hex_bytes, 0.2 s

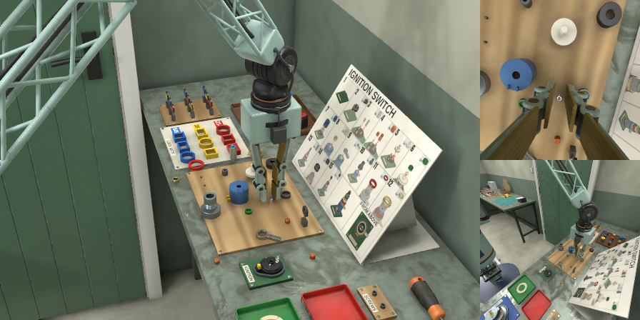R 57 911 1244, 0 100 0, 95 0 31, 20. Base. Camera 938, -1 55 83, 100 2 0

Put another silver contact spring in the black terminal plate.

8008008008027FF80EF49800800800
